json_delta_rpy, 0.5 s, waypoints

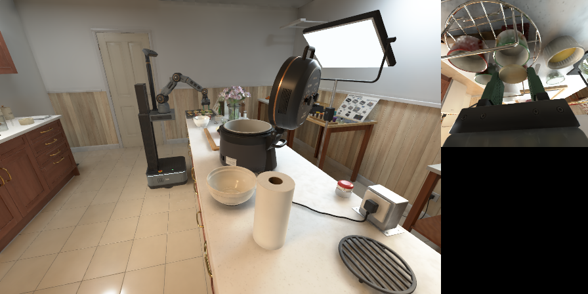R 531 -273 119, 0 -34 -94, 100 0 0, 45. Base. Camera 204 -2320 545, 21 89 -40, 97 -24 -1

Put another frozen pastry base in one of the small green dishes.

{"arm": {"position": {"x": -0.5, "y": -1.9, "z": -10.0}, "rotation": {"roll": -0.1, "pitch": -0.1, "yaw": 0.0}, "grip": 0.46}}
